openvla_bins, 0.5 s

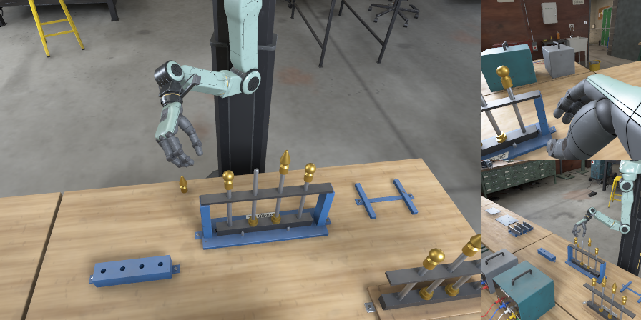R -140 -13 975, 53 80 27, -48 55 -68, 37, tips 19 28 149, 31 84 150, 9 85 150, -13 48 80. Camera 881, 1 -70 -72

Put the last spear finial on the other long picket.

73 155 200 139 150 134 83 128 128 128 128 128 128 128 128 128 128 128 128
